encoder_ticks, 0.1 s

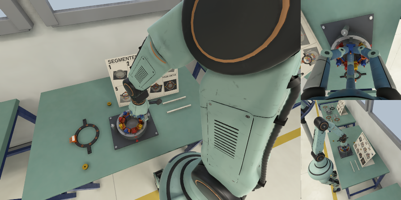R joints -23 14 131 -3 29 -115, 331 139 120, 2 1 -100, -77 64 -1, 8, tips 0 -15 146, 12 7 146, -8 4 145. Torso joints 317. Base. Camera 36 187 698, 53 -18 -83, -32 -95 0
1790,2208,3543,2010,2381,742,8,0,-15,146,12,7,146,-8,4,145,317,0,0,2048

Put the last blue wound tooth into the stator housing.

1790,2216,3545,2009,2370,743,0,0,-2,139,-1,-8,135,-2,0,142,317,0,0,2048
